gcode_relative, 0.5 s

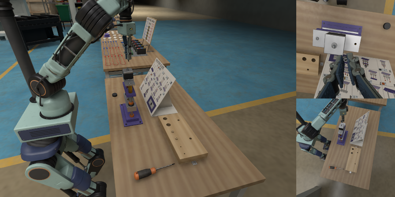R 417 210 396, 0 -1 -100, -39 92 -1, 9. Base. Camera 278 -740 699, 22 82 -53, 96 -26 0

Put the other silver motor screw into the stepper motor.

G91 G1 X-10.9 Y27.0 Z-69.0 A0.0 B0.2 C17.8 S0.4
